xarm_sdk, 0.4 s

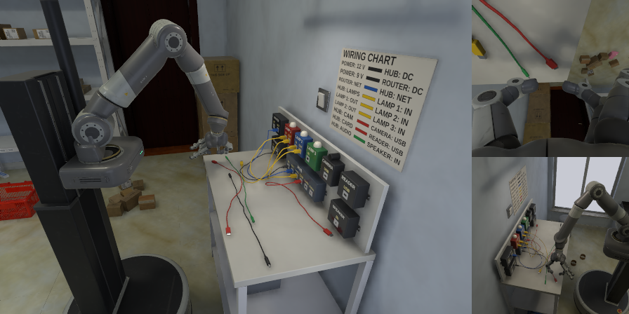R 450 389 66, -9 49 -87, -99 -10 5, 42, tips 0 -34 158, 30 124 158, 0 32 160, -30 123 159. Camera 507 -860 671, 4 89 -45, 100 -4 -1
arm.set_servo_cartesian([449.7, 388.9, 66.5, 176.9, 30.0, -85.9])
arm.set_gripper_position(234)
arm.move_thumb(0.0, -33.6, 158.3)
arm.move_index(30.3, 124.0, 157.7)
arm.move_middle(0.0, 31.6, 159.9)
arm.move_ring(-30.3, 122.7, 158.8)

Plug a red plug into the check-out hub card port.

arm.set_servo_cartesian([440.8, 404.6, 66.8, 177.1, 29.9, -98.9])
arm.set_gripper_position(252)
arm.move_thumb(0.0, -35.2, 157.3)
arm.move_index(30.3, 124.3, 157.5)
arm.move_middle(0.0, 32.6, 159.8)
arm.move_ring(-30.3, 124.8, 157.1)
